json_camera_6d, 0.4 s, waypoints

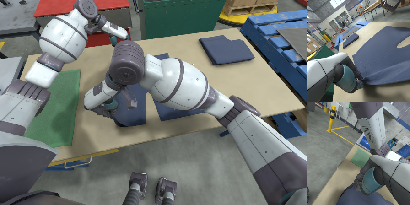R -177 39 489, 0 47 88, -99 12 -7, 0, tips 20 47 153, 30 62 155, 6 62 153. L -185 -309 747, 1 47 88, -98 17 -9, 1, tips 21 -44 154, 29 -65 156, 6 -65 154. Base. Head 12 62. Camera 1434, 0 -47 -88
{"right": {"position": [-0.177, 0.039, 0.489], "rotation": [0.138, 0.873, -0.467, -0.990, 0.119, -0.068], "gripper": 0.000, "thumb": [0.020, 0.047, 0.153], "index": [0.030, 0.062, 0.155], "middle": [0.006, 0.062, 0.153]}, "left": {"position": [-0.185, -0.309, 0.747], "rotation": [0.194, 0.863, -0.466, -0.981, 0.173, -0.086], "gripper": 0.001, "thumb": [0.021, -0.044, 0.154], "index": [0.029, -0.065, 0.156], "middle": [0.006, -0.065, 0.154]}, "base": [0.000, 0.000, 0.000], "head": [0.208, 1.083]}

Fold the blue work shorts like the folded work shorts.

{"right": {"position": [-0.133, 0.010, 0.456], "rotation": [0.151, 0.873, -0.464, -0.989, 0.132, -0.073], "gripper": 0.000, "thumb": [0.025, 0.080, 0.138], "index": [0.028, 0.038, 0.144], "middle": [0.007, 0.053, 0.148]}, "left": {"position": [-0.159, -0.325, 0.728], "rotation": [0.193, 0.863, -0.466, -0.981, 0.173, -0.086], "gripper": 0.000, "thumb": [0.026, -0.080, 0.138], "index": [0.029, -0.040, 0.144], "middle": [0.007, -0.055, 0.148]}, "base": [0.000, 0.000, 0.000], "head": [0.207, 1.082]}
